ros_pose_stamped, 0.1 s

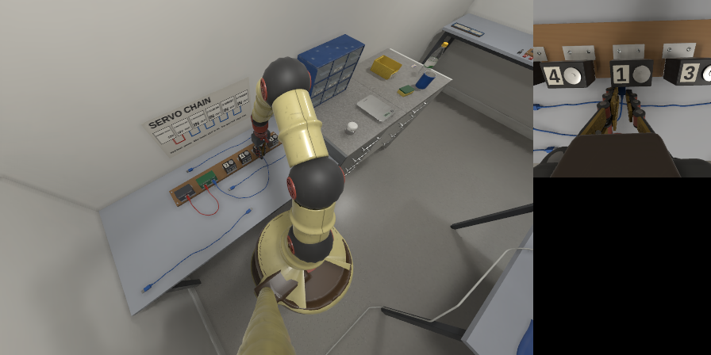R 565 -162 868, -1 0 -100, 8 -100 0, 14. Base. Camera 32 154 1728, 39 -26 -88, -55 -84 0
pose: {position: {x: 0.5649, y: -0.1617, z: 0.8679}, orientation: {x: -0.999, y: -0.041, z: 0.005, w: 0.001}}
gripper: {position: 0.0137}
base: {forward: 0.0000, left: 0.0000, turn_left: 0.000}

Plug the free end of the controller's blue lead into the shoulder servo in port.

pose: {position: {x: 0.5648, y: -0.1620, z: 0.8681}, orientation: {x: -0.999, y: -0.041, z: 0.002, w: -0.002}}
gripper: {position: 0.0319}
base: {forward: -0.0001, left: 0.0000, turn_left: 0.000}
